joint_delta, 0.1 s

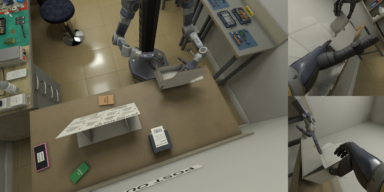R joints 65 30 -56 105 95 -60 -85, 511 -139 147, 71 45 -55, 2 77 64, 53, tips 15 9 125, 21 77 125, 4 78 126, -13 78 122, -27 80 109. L joints 32 24 -35 79 82 -60 -70, 556 58 -6, 31 -55 -77, -41 66 -63, 96, tips 123 -11 37, 35 -146 93, 6 -154 101, -23 -148 93, -49 -126 78. Torso joints 528. Base. Camera 986 -416 983, -33 13 -94, 29 96 3

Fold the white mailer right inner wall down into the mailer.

R466502473522439543540497t500504500i500500500m500500500r500500500l500500500 L496505497487496497511500t500499501i500500500m500497496r500500500l499503504 B500500500
